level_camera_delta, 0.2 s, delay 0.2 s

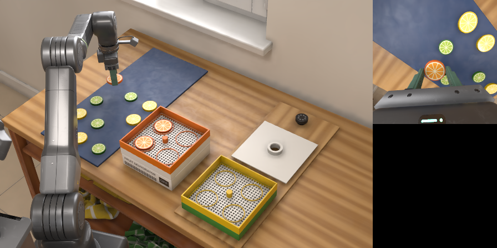R -311 1270 1623, 0 100 0, 13 0 -99, 54. Base. Camera 1352, -3 68 73, 100 4 0

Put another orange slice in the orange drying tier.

R556457432500500500498 B500500500
